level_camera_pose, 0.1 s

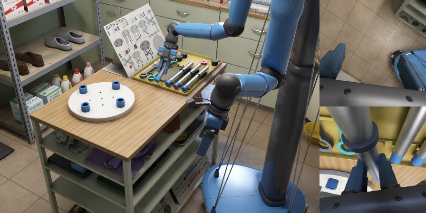R 9 979 1783, -28 89 -35, 93 17 -32, 24. L 137 816 995, -30 95 -7, 17 12 98, 94. Base. Camera 1047, 0 56 83, 100 1 0
R502745696472589465593517468024 L534704499470595493517512598094 B500500500

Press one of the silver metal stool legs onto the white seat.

R495741687470593477595529495000
